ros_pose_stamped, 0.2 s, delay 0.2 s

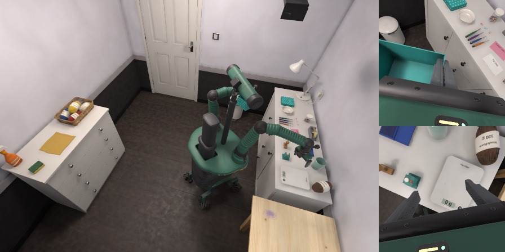R 399 -487 210, 31 -6 -95, -14 -99 1, 104. L 472 152 281, 64 6 -76, 9 -100 0, 1. Base. Camera -714 -749 1447, 31 58 -75, 89 -46 0
right_pose: {position: {x: 0.3989, y: -0.4866, z: 0.2098}, orientation: {x: 0.984, y: -0.070, z: 0.161, w: 0.018}}
right_gripper: {position: 0.1040}
left_pose: {position: {x: 0.4722, y: 0.1522, z: 0.2810}, orientation: {x: -0.938, y: -0.044, z: -0.343, w: 0.017}}
left_gripper: {position: 0.0007}
base: {forward: 0.0000, left: 0.0000, turn_left: 0.000}

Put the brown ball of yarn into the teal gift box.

right_pose: {position: {x: 0.3985, y: -0.5847, z: 0.1759}, orientation: {x: 0.966, y: -0.101, z: 0.237, w: 0.030}}
left_pose: {position: {x: 0.4722, y: 0.1520, z: 0.2812}, orientation: {x: -0.938, y: -0.044, z: -0.343, w: 0.019}}
left_gripper: {position: 0.0004}
base: {forward: -0.0002, left: 0.0001, turn_left: 0.000}
